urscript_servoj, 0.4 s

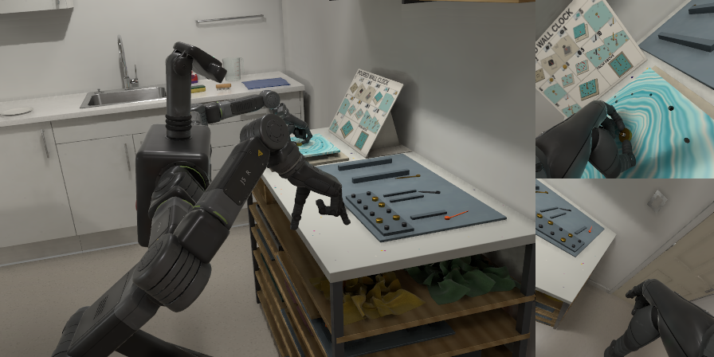R joints 130 90 -81 134 93 -93 44, 338 -337 186, 0 1 -100, 100 0 0, 65, tips 15 -9 124, 15 99 126, 7 44 74, -10 40 66, -21 39 60. L joints 112 95 -99 80 92 -58 -7, 427 653 37, 0 0 -100, -99 -16 0, 10, tips 18 -29 107, 18 -63 108, 7 -45 63, -10 -43 56, -22 -42 51. Torso joints 203. Base. Camera 181 -1267 645, 5 93 -36, 99 -9 -7
servoj([2.2730, 1.5760, -1.4169, 2.3471, 1.6298, -1.6232, 0.7761]) # right
rq_move(83) # right
set_thumb([0.015, -0.009, 0.124]) # right
set_index([0.015, 0.099, 0.126]) # right
set_middle([0.007, 0.044, 0.074]) # right
set_ring([-0.010, 0.040, 0.066]) # right
set_little([-0.021, 0.039, 0.060]) # right
servoj([1.9467, 1.6667, -1.7312, 1.3961, 1.6107, -1.0073, -0.1265]) # left
rq_move(230) # left
set_thumb([0.018, -0.029, 0.107]) # left
set_index([0.018, -0.063, 0.108]) # left
set_middle([0.007, -0.045, 0.063]) # left
set_ring([-0.010, -0.043, 0.056]) # left
set_little([-0.022, -0.042, 0.051]) # left
set_torso([0.203])
set_base([0.000, 0.000, 0.0000])

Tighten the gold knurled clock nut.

servoj([2.2613, 1.5815, -1.4284, 2.3531, 1.6177, -1.6102, 0.7757]) # right
set_index([0.015, 0.103, 0.125]) # right
set_ring([-0.010, 0.040, 0.065]) # right
servoj([1.9124, 1.4950, -1.7700, 0.9833, 2.1390, -1.2607, -1.0849]) # left
rq_move(255) # left
set_thumb([0.019, -0.039, 0.102]) # left
set_index([0.020, -0.053, 0.103]) # left
set_ring([-0.011, -0.043, 0.056]) # left
set_little([-0.021, -0.041, 0.051]) # left
set_torso([0.207])
set_base([0.000, 0.000, 0.0002])
